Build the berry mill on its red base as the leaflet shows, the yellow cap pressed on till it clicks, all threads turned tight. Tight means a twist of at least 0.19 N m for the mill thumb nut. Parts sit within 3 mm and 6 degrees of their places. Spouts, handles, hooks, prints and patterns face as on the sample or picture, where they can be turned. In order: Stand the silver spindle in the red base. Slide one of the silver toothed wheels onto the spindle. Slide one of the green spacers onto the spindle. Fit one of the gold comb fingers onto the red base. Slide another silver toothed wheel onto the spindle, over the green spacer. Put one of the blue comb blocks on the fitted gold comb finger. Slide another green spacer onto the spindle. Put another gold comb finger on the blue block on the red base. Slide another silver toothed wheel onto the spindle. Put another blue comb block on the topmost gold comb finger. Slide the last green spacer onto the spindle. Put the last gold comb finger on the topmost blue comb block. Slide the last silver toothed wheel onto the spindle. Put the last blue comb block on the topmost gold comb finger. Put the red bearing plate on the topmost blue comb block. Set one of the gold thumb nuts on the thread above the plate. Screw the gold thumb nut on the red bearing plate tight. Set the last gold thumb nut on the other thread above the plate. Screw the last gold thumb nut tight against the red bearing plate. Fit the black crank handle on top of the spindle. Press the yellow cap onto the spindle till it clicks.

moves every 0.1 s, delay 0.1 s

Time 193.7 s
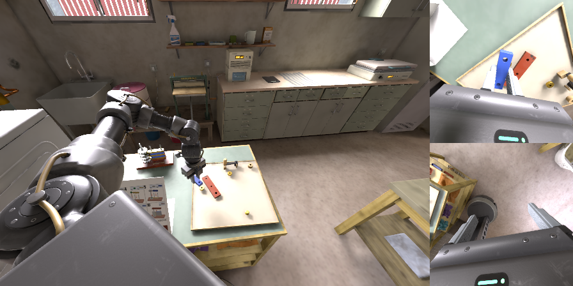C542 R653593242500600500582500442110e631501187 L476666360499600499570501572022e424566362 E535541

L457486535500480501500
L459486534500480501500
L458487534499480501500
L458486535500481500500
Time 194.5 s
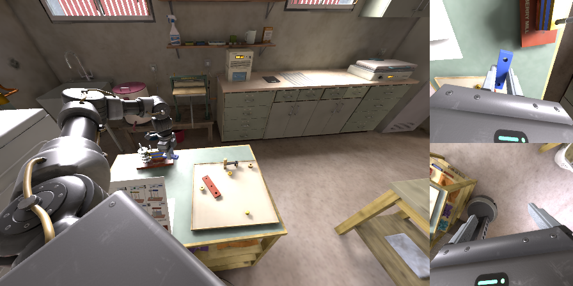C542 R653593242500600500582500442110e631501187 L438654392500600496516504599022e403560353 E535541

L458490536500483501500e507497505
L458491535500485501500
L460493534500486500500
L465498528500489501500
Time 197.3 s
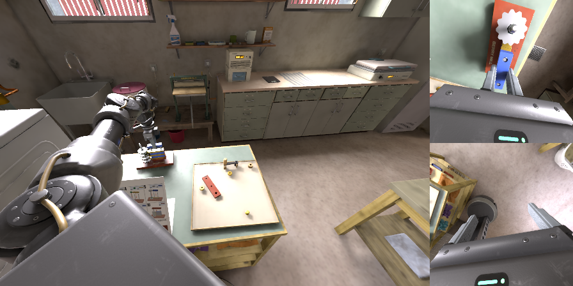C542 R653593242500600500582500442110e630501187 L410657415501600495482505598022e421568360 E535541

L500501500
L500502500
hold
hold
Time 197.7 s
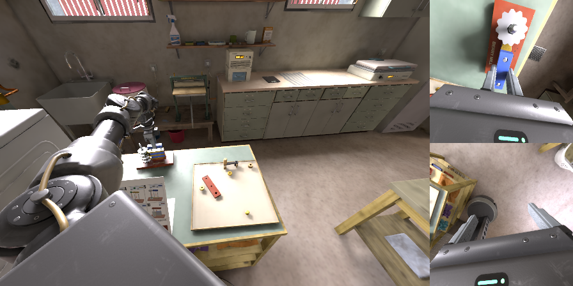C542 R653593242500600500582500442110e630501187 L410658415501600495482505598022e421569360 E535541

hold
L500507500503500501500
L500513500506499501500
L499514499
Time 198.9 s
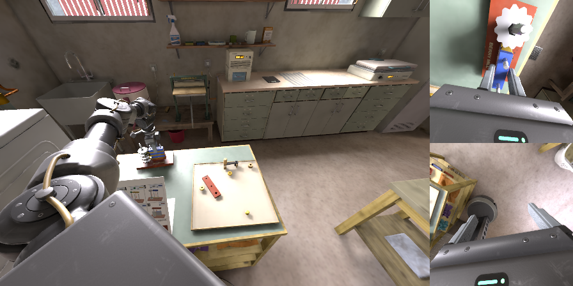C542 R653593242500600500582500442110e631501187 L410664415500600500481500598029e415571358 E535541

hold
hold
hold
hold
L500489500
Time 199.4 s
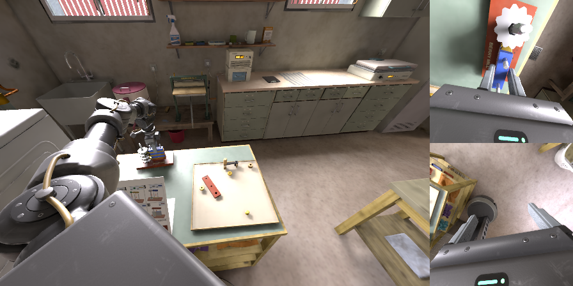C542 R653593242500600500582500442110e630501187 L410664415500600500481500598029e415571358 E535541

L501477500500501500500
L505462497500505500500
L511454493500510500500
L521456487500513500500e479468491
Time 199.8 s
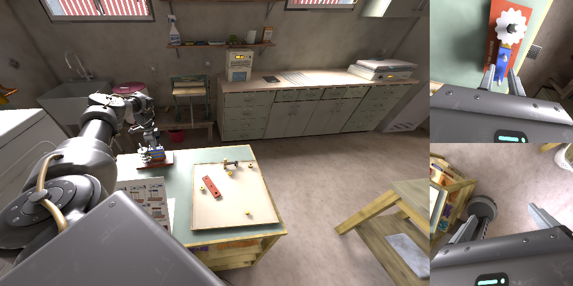C542 R653593242500600500582500442110e631501187 L411656415500600500484500599029e411565357 E535541

L532464481500515500518e481475490
L541479476499516500500e486485492
L547491473499517500500e494490496
L549501472499517500500e501493500
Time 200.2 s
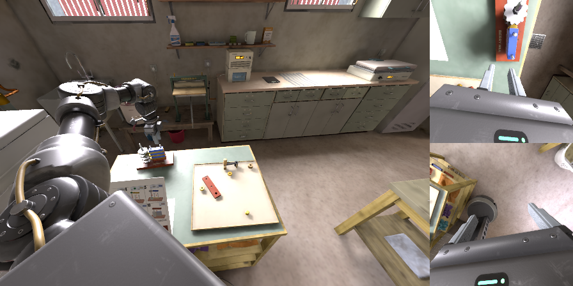C542 R653593242500600500582500442110e631501187 L423641408500600501505499600036e403555353 E535541

L550508472499518500500
L549515471499519500500
L549517472499519499500
L547520472500519499500
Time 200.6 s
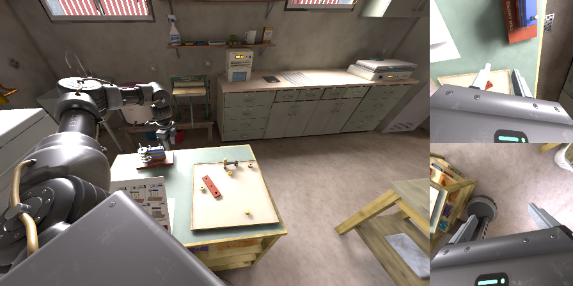C542 R653593242500600500582500442110e630501187 L443643396499600500531500595047e405553354 E535541

L547522473500519499500
L546524473499519500500
L545525474499518500500
L544527475500518500500
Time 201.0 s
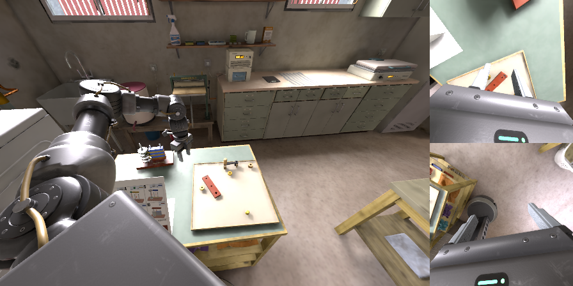C542 R653593242500600500582500442110e630501187 L463652384500600500556500583047e415557359 E535541

L544529475500518499500
L542530475500516499500
L540530476500515499500
L534527480500512500500e538515505
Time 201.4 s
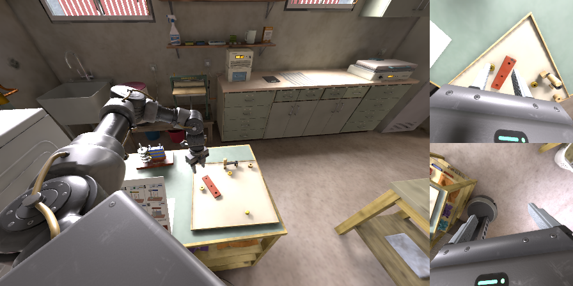C542 R653593242500600500582500442110e630501187 L481664373500600500575500566047e430564363 E535541

L528525484500510500500
L519520489500507500500
L511515493500505499500
L504508498
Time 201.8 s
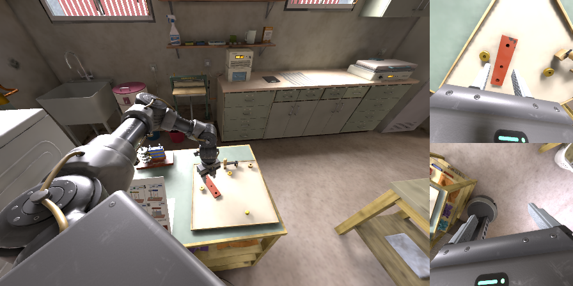C542 R653593242500600500582500442110e630501187 L493675366499600500584501554047e444570364 E535541

L500503500
hold
hold
L500508500
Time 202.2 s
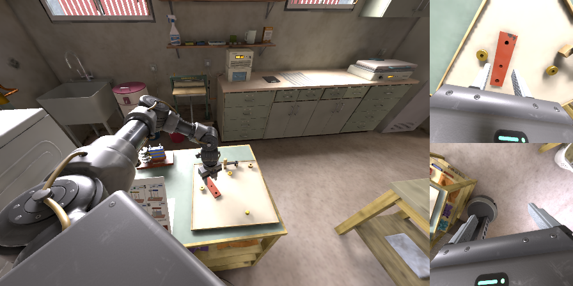C542 R653593242500600500582500442110e631501187 L495677366501600500586500552047e445572364 E535541

L500516500
L500521500
L500520500
L500517500
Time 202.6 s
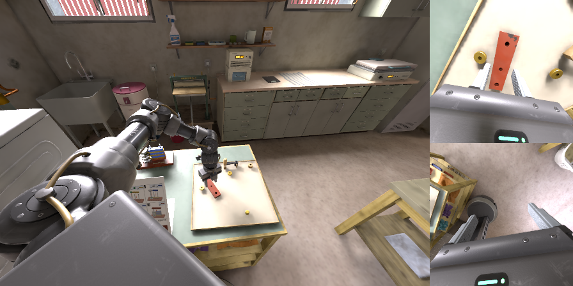C542 R653593242500600500582500442110e630501187 L495682366500600500585500552047e446575364 E535541

L500512500
L500507500
hold
hold
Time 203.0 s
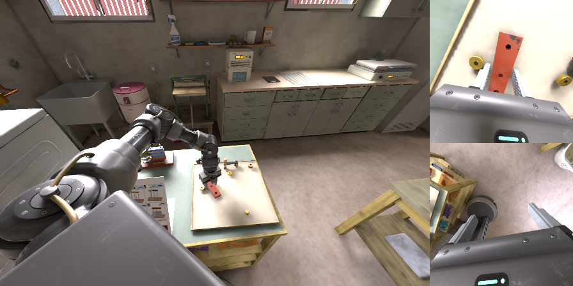C542 R653593242500600500582500442110e630501187 L495688366500600500585500552047e447579363 E535541

L500499500500500500460
L500499500500500500460
L500500500500500500460
L500500500500500500461
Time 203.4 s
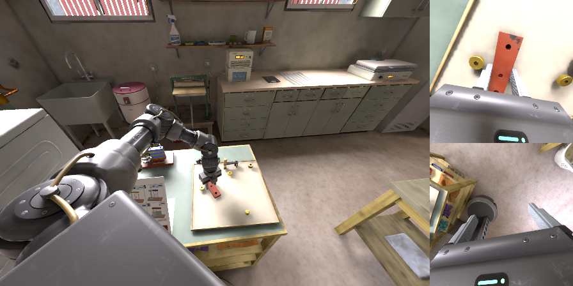C542 R653593242500600500582500442110e630501187 L495688366500600500585500552039e447579363 E535541

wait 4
L500491500
L498481501500501500500
L490474506500506500500
L480471510500512500500
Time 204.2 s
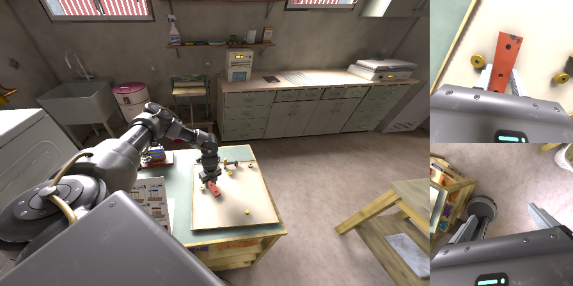C542 R653593242500600500582500442110e630501187 L494685366500600500586500551039e446577363 E535541

L472473514500516500500e474475501
L468475517500519500500
L467479517500520499500
L468481517500519499500
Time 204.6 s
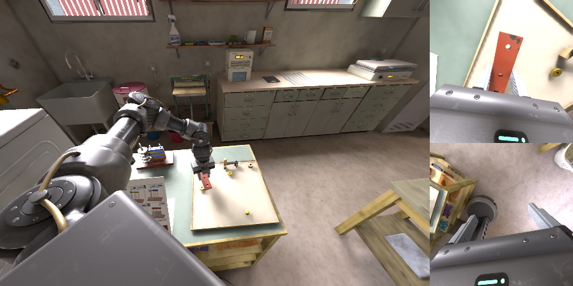C542 R653593242500600500582500442110e630501187 L484674372500600500595500531039e436567364 E535541

L468482517500519500500
L470483516501519500500
L472484515500519499500
L471485515500520499500e474495492
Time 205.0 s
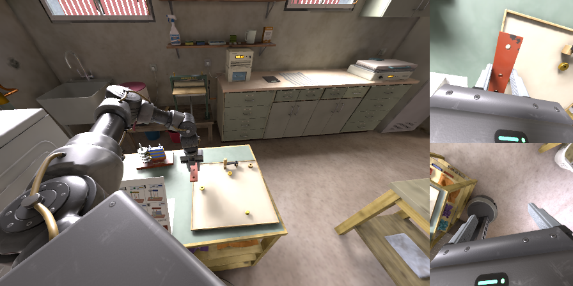C542 R653593242500600500582500442110e631501187 L471667379501600500600499503039e423562361 E535541

L471485515500520500500
L471486515500519500500
L472485516500519500500
L472486515500520500500
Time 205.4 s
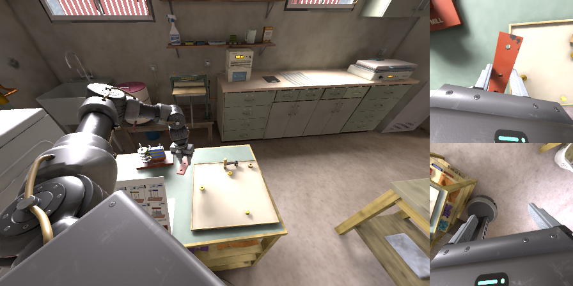C542 R653593242500600500582500442110e631501187 L459661385502600499597498475039e414559358 E535541

L473486514500520499500
L472487514500519499500
L471487514500519500500
L471487515500520500500
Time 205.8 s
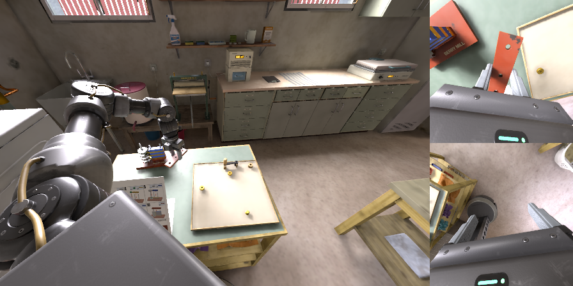C542 R653593242500600500582500442110e630501187 L447656392503600498586496448039e407556355 E535541

L472487515500520500500
L471487516500519500500
L470487516500519500500
L468487516500519500500
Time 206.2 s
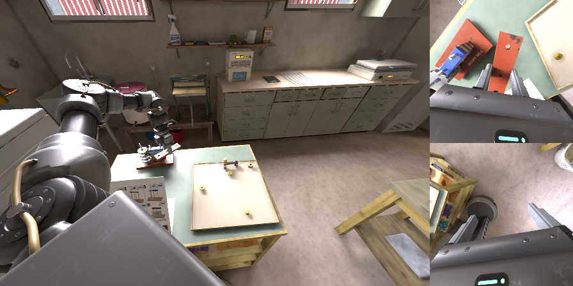C542 R653593242500600500582500442110e630501187 L435651398503600497567496426039e404554353 E535541

L468487517500520500500e502500501
L466487518500520500500e505504502
L465489518499519500500e509501506
L465490518499518500500e516500509
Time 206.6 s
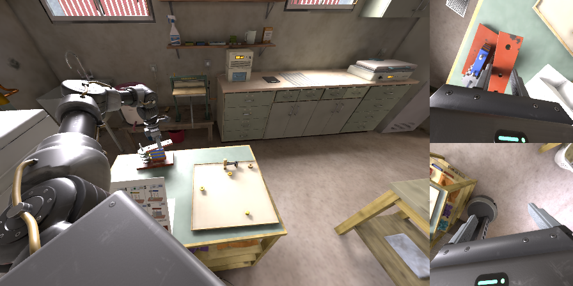C542 R653593242500600500582500442110e631501187 L421647406502600496544495410039e405555354 E535541

L469491517500516500500e520500509
L474497514500512501500e521505510
L483503509500508501500e516508508
L492507504501504501500e506508502
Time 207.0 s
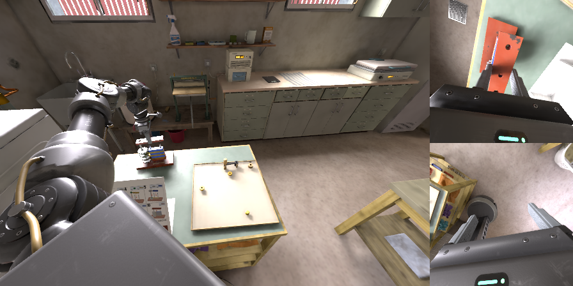C542 R653593242500600500582500442110e631501187 L407644413502600494522494403039e412555357 E535541

L497505501e501504500
L499501499500500500500e501501501
hold
hold
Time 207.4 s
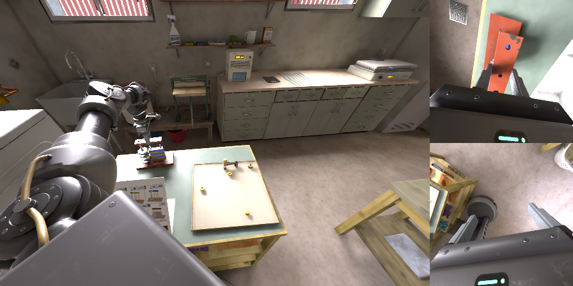C542 R653593242500600500582500442110e631501187 L405647414501600495519495402039e414558358 E535541

L500498500
L500500500
L500501500
L500502500
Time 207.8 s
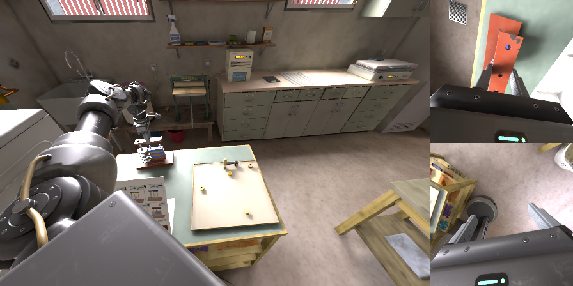C542 R653593242500600500582500442110e630501187 L405646414501600494519494402039e415558358 E535541

L500503499
L500504499
L500504499
L500504500
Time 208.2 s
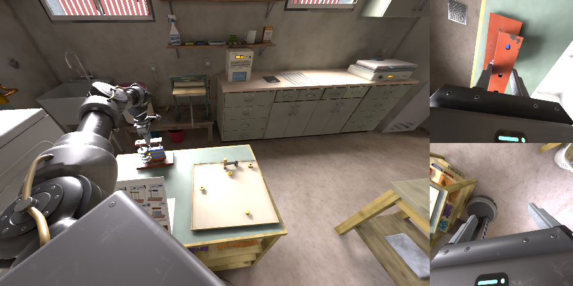C542 R653593242500600500582500442110e631501187 L405648414501600494519494402039e415559359 E535541

L500504500
L500504500
L501504499
L501504499
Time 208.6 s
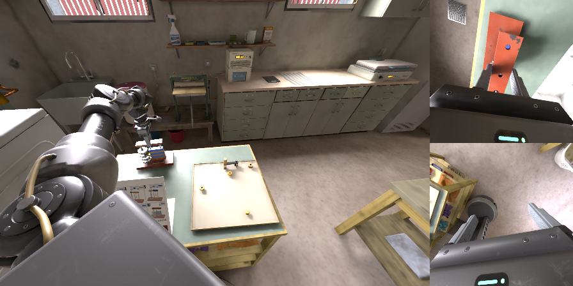C542 R653593242500600500582500442110e631501187 L405651414501600494519494402039e416561359 E535541

L500503500
L500503500
L500504499e502506500
L500504499e502506500
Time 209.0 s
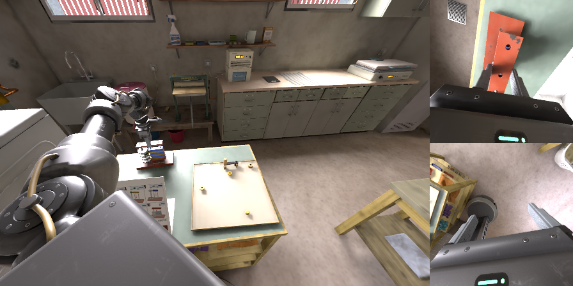C542 R653593242500600500582500442110e631501187 L405653414501600495519494402039e416562359 E535541

L500504500e503505500
L500504500e503504500
L500504500e502504500
L500503500e501503500
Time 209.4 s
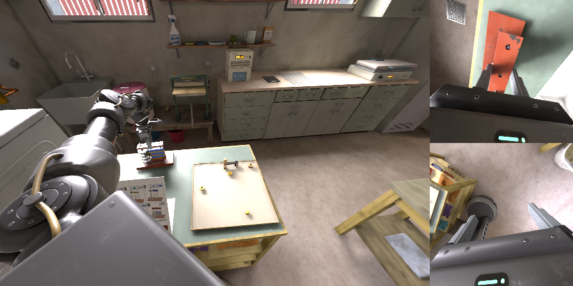C542 R653593242500600500582500442110e631501187 L405656414501600494519494402039e417565359 E535541

Le501502500
L500500500
L500500500
hold
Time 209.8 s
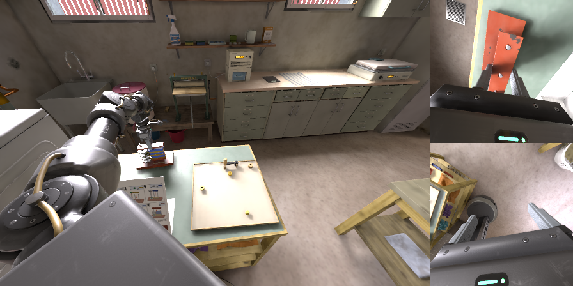C542 R653593242500600500582500442110e631501187 L405657414501600494518494402039e418566359 E535541

L500499500
L500500500
L500501500
hold
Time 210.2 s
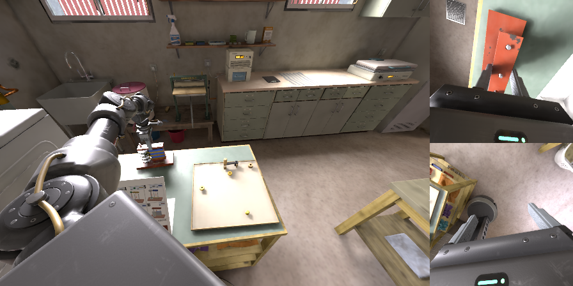C542 R653593242500600500582500442110e631501187 L405658414501600494519494402039e418567359 E535541

hold
L500502499503500501500
L500504499506500501500
L500503500
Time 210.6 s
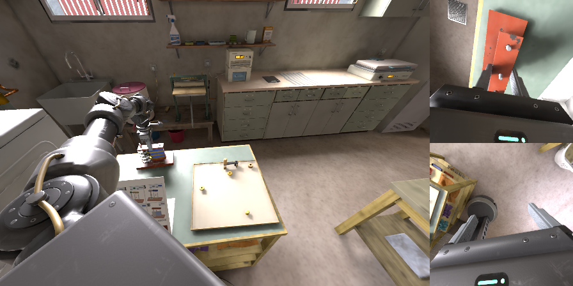C542 R653593242500600500582500442110e630501187 L405659414500600496519496402039e416566358 E535541

L500503500502500500510
L501502500500500500506
hold
hold
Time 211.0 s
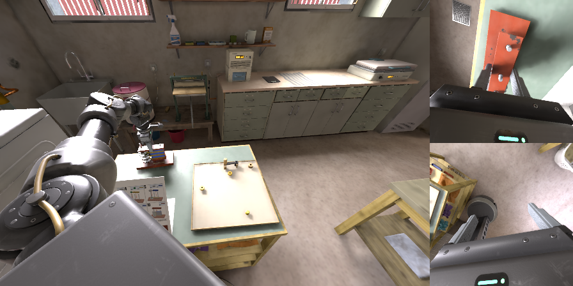C542 R653593242500600500582500442110e631501187 L405661414500600500519500402047e411566357 E535541

hold
hold
hold
hold
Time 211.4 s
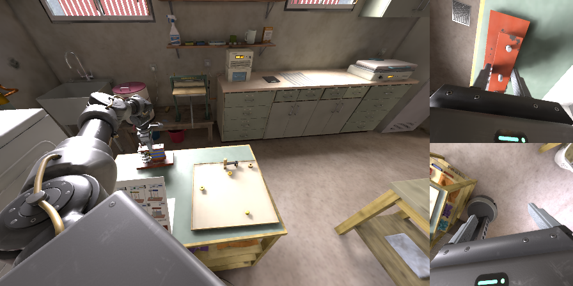C542 R653593242500600500582500442110e631501187 L405661414500600500519500402045e412566357 E535541

L500489500
L502478499
L508472495500497500500
L516472488500494500500
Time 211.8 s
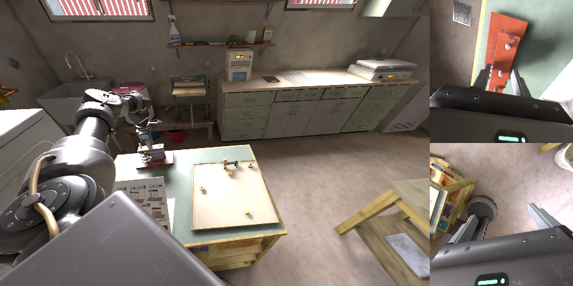C542 R653593242500600500582500442110e630501187 L405656414500600500519500402045e410563356 E535541

L528479480500491500500
L540488473500489500495
L545498469500487500500
L547505468500486500500
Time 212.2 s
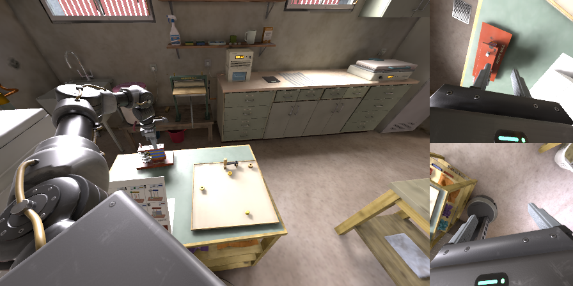C542 R653593242500600500582500442110e631501187 L416648407500600500530500405045e401557352 E535541

L548511468499485500500
L548513469499485499500
L547515468499484499500
L545517469500484499500
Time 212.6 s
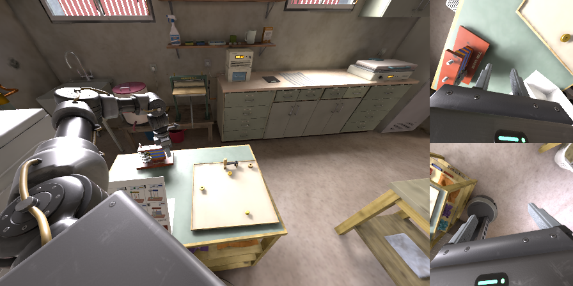C542 R653593242500600500582500442110e631501187 L436651393499600500550501413040e400559351 E535541

L546518469500484499500e519506512
L545519470499485500500
L544520470499485500500
L544522470500485499500
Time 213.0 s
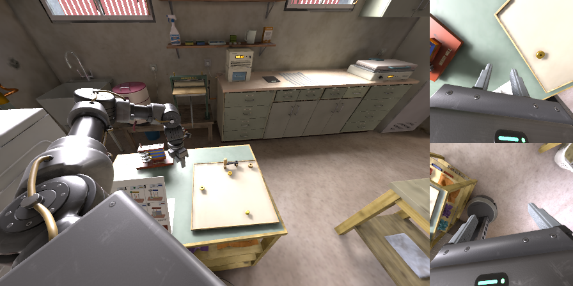C542 R653592242500600500582500442110e630501187 L458659379499600500570500429040e408561356 E535541

L543523471500486499500
L542523472500487500500
L536522476500489500500
L530521480500492499500
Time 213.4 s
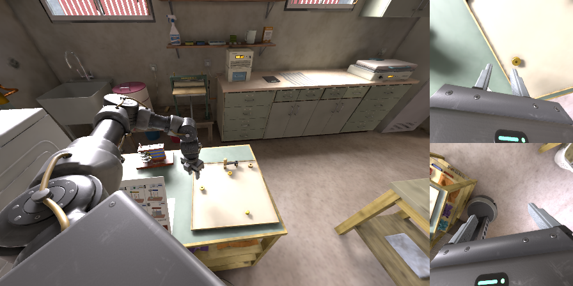C542 R653592242500600500582500442110e630501187 L475669367500600500583500444040e421568361 E535541

L519517487500494499500e520511503
L511513492500496500500
L505507496
L501503499
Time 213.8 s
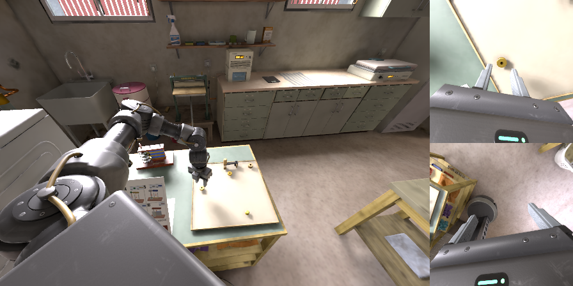C542 R653593242500600500582500442110e630501187 L482676362500600500587500450040e431574362 E535541

hold
hold
L500508500
L500516500
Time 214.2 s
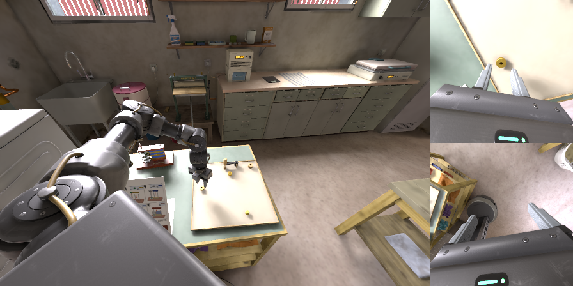C542 R653593242500600500582500442110e631501187 L483677362500600500587500450040e431575362 E535541

L499521500
L499521500
L500517499
L500513499
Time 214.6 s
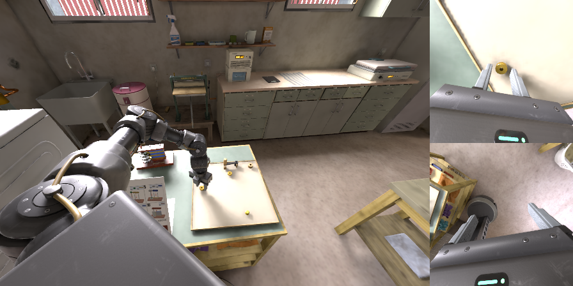C542 R653593242500600500582500442110e630501187 L483685361500600500587500451040e433579362 E535541

L500507500
hold
hold
L500499500500500500460
hold
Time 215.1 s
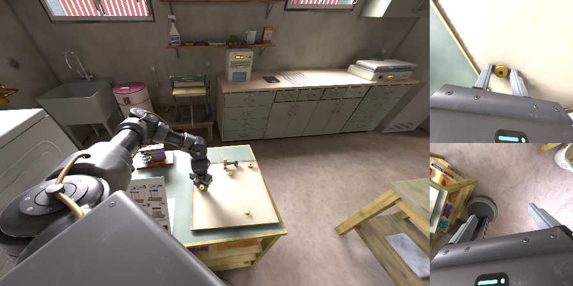C542 R653593242500600500582500442110e630501187 L483688361500600500587500450040e434582361 E535541

hold
hold
hold
hold
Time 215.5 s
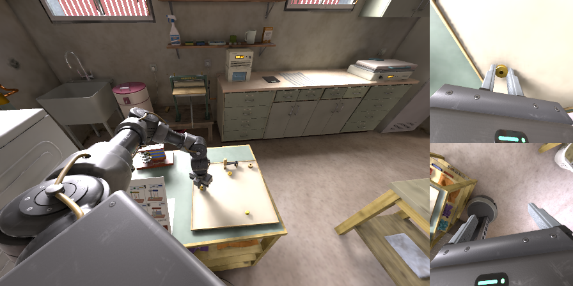C542 R653593242500600500582500442110e630501187 L483688361500600500587500450024e434581361 E535541

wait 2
L500491500
L498483501500499500500
L491476506500497500500
L482475511500494500500
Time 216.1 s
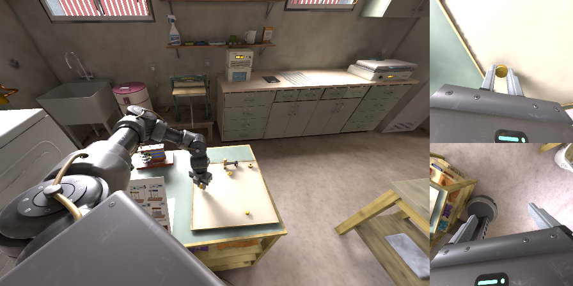C542 R653593242500600500582500442110e630501187 L482683362500600500587500451024e433579361 E535541

L471474518500490500500
L464475523499488500500
L459477526499487500500e465481491
L459478527500486500500e468483490
